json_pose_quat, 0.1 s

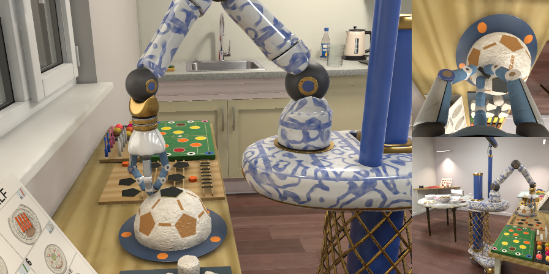R 468 127 115, -1 1 -100, -89 46 1, 17, tips 0 -16 147, 14 8 146, -14 8 147. Base. Camera 352 1041 536, -2 -95 -31, -100 3 -2
{"arm": {"position": [0.468, 0.127, 0.115], "rotation": [0.002, 0.520, -0.854, -0.005], "gripper": 0.017, "thumb": [0.000, -0.016, 0.147], "index": [0.014, 0.008, 0.146], "middle": [-0.014, 0.008, 0.147]}, "base": [0.000, 0.000, 0.000]}

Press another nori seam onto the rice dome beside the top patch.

{"arm": {"position": [0.468, 0.120, 0.128], "rotation": [0.007, 0.505, -0.863, -0.005], "middle": [-0.015, 0.009, 0.147]}}
